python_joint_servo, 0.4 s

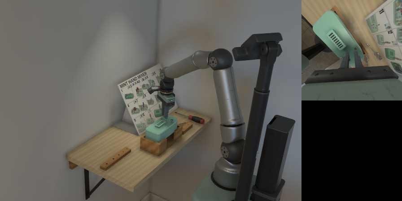R joints 27 18 9 107 -3 55 105, 484 -156 153, 1 0 -100, 85 -53 1, 15. Torso joints 528. Base. Camera -376 1331 1080, 48 -75 -44, -83 -55 4
arm.servo_j([0.464, 0.311, 0.151, 1.865, -0.057, 0.964, 1.837])
arm.gripper.move(0.015)
torso.move(0.528)
base.move(0.000, 0.000, 0.000)

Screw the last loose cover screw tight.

arm.servo_j([0.566, 0.288, 0.259, 1.902, -0.091, 0.958, 1.098])
